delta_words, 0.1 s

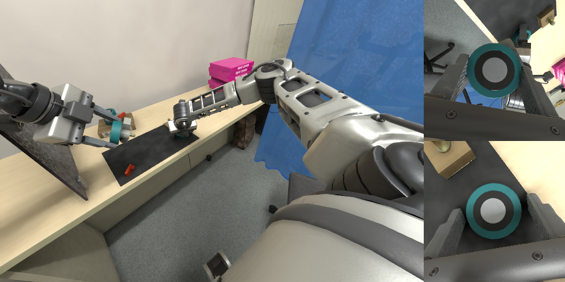R -141 419 528, -21 82 54, 93 0 37, 77. L -258 227 289, 30 82 50, -2 -51 86, 61. Base. Camera 440, 0 67 75, 100 0 0

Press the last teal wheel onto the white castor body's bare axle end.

R right 0 close 40 L right 0 tipaway 0 close 10 B500500500
